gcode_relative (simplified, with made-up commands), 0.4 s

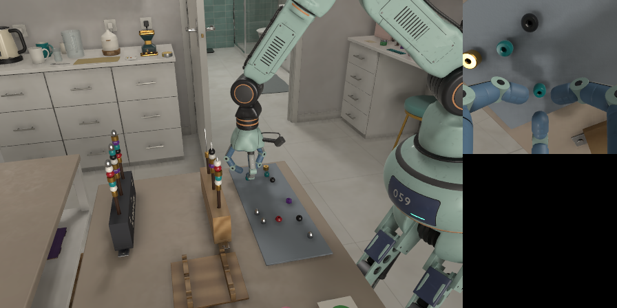R 374 -294 21, 1 0 -100, 97 23 0, 26, tips 0 -21 133, 18 11 133, -18 11 133. Base. Camera 816 456 562, -41 -78 -48, -88 48 -3

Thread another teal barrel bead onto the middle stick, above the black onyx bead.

G91 G1 X-1.0 Y0.0 Z-18.0 A0.0 B0.0 C0.0 S25.4
